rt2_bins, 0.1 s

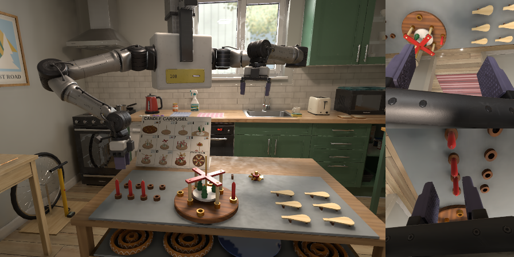R 344 -348 1024, 0 0 -100, -93 38 0, 36. L 406 204 1287, 5 -10 -99, 70 71 -3, 90. Base. Camera 1216 -350 1360, -92 31 -23, 33 95 -1

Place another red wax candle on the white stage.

0 123 122 119 128 128 124 157 128 128 128 128 128 128 11 128 128 128
